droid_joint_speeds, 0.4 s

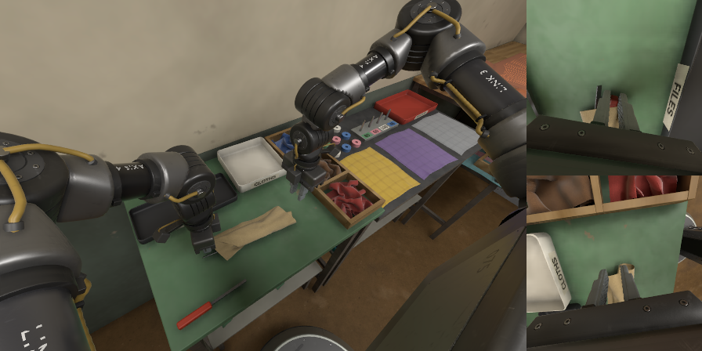R joints 108 23 -120 117 -63 5 89, 460 -176 87, 0 0 -100, -100 -3 0, 22. L joints 100 8 -125 97 -55 6 70, 505 101 16, 0 0 -100, 95 -31 0, 14. Torso joints 755. Base. Camera 198 175 615, 52 -43 -74, -60 -80 5

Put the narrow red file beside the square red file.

[0.01, 0.00, 0.00, 0.00, 0.00, 0.01, 0.00, 0.80, 0.03, 0.15, -0.07, -0.01, 0.03, 0.03, -0.17, 0.94, -0.004, 0.000, 0.000, 0.000]
